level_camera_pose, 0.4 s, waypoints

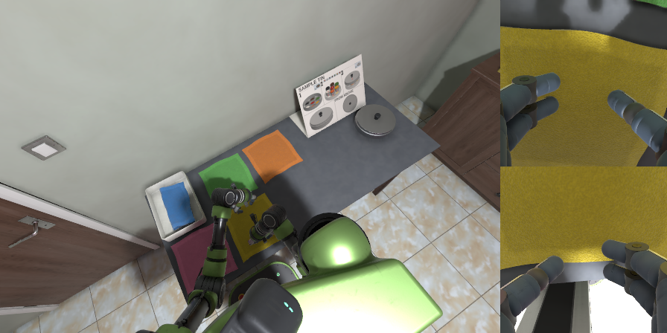R -63 1121 213, 0 100 0, 87 0 49, 33, tips 0 -26 146, 12 24 146, -12 24 147. L -137 1121 364, 0 100 0, 87 0 49, 42, tips 0 30 145, 12 -28 146, -12 -29 146. Base. Camera 1980, -9 89 46, 99 10 0
R484780303500600500587500549033t500500500i500500500m500500500 L466780341500600500587500549042t500500500i500500500m500500500 B500500500

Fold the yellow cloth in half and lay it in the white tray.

R484795304500600500590500544042t500496500i500505500m500505500 L466795342500600500590501544042
